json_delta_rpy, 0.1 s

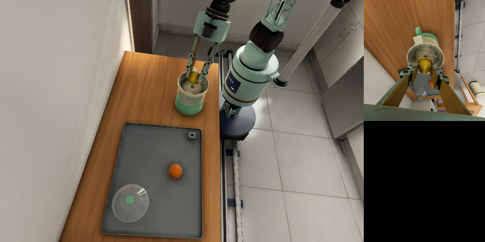R 586 137 234, 35 25 -90, -58 82 0, 42. Base. Camera 1009 666 903, -32 -42 -85, -88 46 10

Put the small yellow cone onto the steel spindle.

{"arm": {"position": {"x": 0.0, "y": 0.0, "z": -2.1}, "grip": 0.19}}
